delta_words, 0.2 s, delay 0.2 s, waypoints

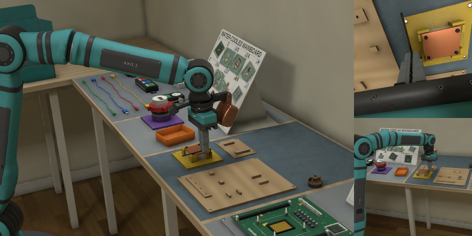R 23 713 1615, 0 100 0, -38 0 93, 2. Camera 763, -3 35 93, 100 8 0

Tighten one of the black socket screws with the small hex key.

R left 9 up 23 away 15 tipaway 0 close 2
